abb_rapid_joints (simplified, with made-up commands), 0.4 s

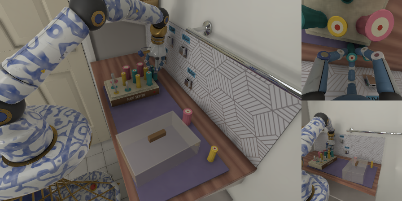R joints -30 54 18 60 -9 70 -46, 509 388 71, -9 5 -99, 0 100 5, 21, tips 0 -19 145, 16 8 146, -16 9 145. Torso joints 529. Base. Camera 430 -358 523, 5 75 -66, 99 -10 -3
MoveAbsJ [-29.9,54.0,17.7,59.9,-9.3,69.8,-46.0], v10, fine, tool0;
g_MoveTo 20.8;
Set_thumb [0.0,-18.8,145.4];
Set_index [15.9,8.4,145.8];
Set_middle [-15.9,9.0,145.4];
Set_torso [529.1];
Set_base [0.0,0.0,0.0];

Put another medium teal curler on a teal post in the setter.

MoveAbsJ [-29.9,46.4,18.8,59.9,-9.6,77.0,-48.1], v200, fine, tool0;
g_MoveTo 6.2;
Set_thumb [0.0,-8.3,140.5];
Set_index [0.6,0.4,137.7];
Set_middle [-1.2,0.8,137.4];
Set_base [0.0,0.1,0.0];
